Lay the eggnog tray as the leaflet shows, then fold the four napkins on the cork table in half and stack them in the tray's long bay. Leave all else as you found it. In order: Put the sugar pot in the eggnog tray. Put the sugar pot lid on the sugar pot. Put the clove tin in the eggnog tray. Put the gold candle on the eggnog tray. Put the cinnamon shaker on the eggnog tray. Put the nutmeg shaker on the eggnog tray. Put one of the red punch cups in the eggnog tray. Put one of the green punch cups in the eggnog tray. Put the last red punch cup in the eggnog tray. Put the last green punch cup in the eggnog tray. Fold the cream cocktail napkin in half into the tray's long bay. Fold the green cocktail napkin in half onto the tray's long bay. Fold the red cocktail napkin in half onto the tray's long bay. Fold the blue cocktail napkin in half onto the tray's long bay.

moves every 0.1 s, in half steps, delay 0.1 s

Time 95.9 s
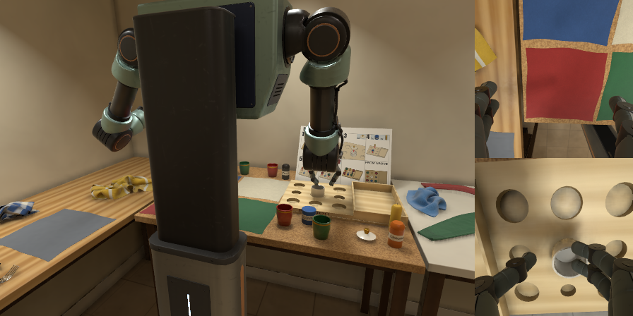C516 R587600514500600500406500534039t500471645i512528647m488528646e560552440 L438570542501600500594499466126t500575645i512426647m488426647e395540480

R528494414t500507499i500494499m500495500
R525496409t500501500i500499500m500499500
R522500411t500505499i500496499m500497499
R522502411t500498501i500501501m500500501
R523504409
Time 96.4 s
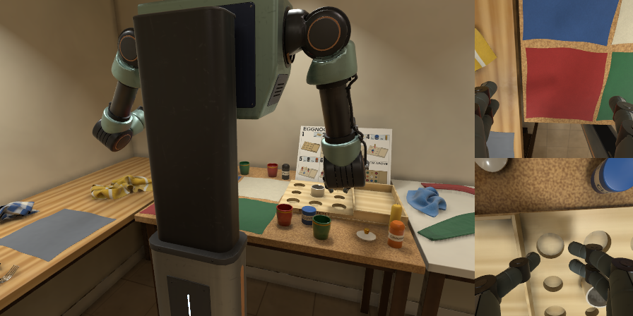C516 R594599492500600500406500534033t500475645i512525646m488525646e569555417 L438570542501600500594499466126t500575645i512426647m488426647e396540480

R523504409m500500501
R522504413t500499500
R521504415
R520504420
R516504430
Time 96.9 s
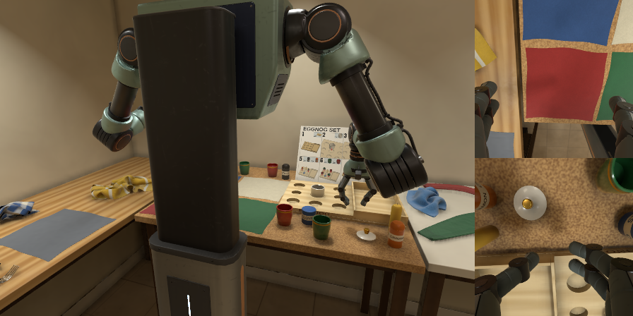C516 R600601467500600500406500534034t500474646i512525647m488525647e586545389 L438570542501600500594499466126t500575645i512426647m488426647e396540480

R514508437
R510516451
R509524465
R505528479
R503528488
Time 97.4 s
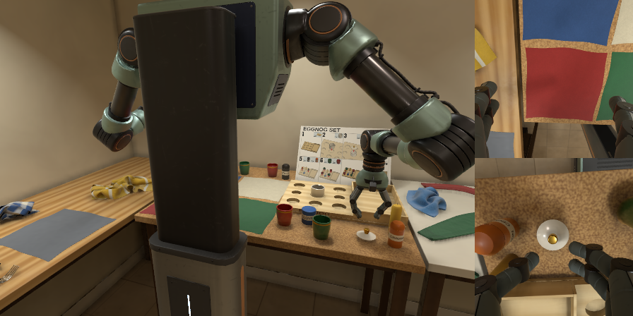C516 R603605453500600500406500534034t500474645i512525647m488525647e597530375 L438570542501600500594500466126t500575645i512426647m488426647e396540480

R500522494
R499516498
hold
hold
hold
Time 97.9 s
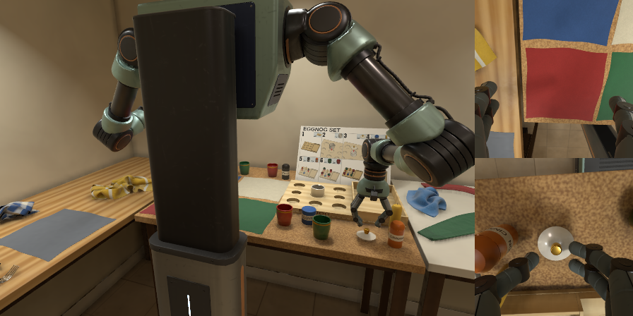C516 R604610451500600500406500534034t500474645i512525647m488525647e593533375 L438570542501600500594500466126t500575645i512426647m488426647e396540480

R499502498500506500500
R499504498500514500500
R500506498500520500500
R500506498500524500500
R498506500500528498500
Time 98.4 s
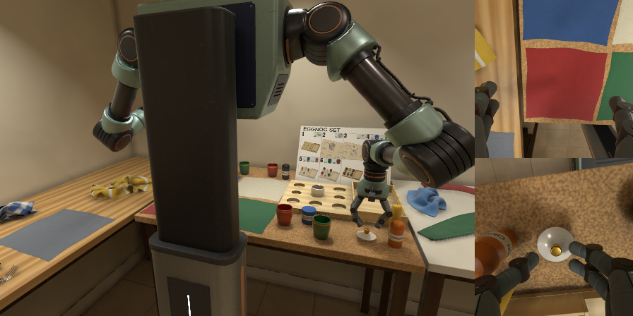C516 R604611451500600500409500542034t500474645i512525647m488525647e593534375 L438570542501600500594500466126t500575645i512426647m488426647e396540480

R498506500500530498500
R499506498500532500500
R499506498500532500500
R499506498500530500500
R499506498500530500500
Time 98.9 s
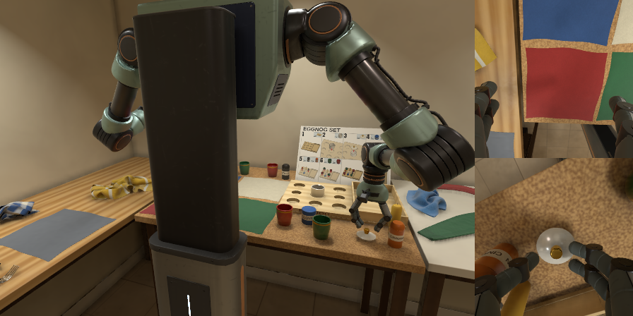C516 R604613451500600500425500566034t500474645i512525647m488525647e590535375 L438570542501600500594500466126t500575645i512426647m488426647e396540480

R500506498500528500500
R500506498500526500500
R498506500502524500500
R498506500502520500500
R499506498500512500500
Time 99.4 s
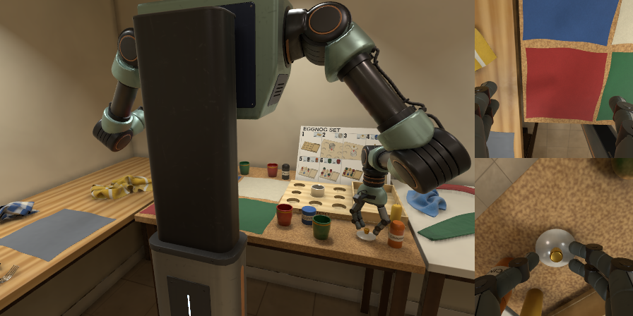C516 R603615451500600500444500583034t500474645i512525647m488525647e589537376 L438570542501600500594500466126t500575645i512426647m488426647e396540480

R499504498
R499502498
hold
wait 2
Rt500505500i500494500m500494500
hold
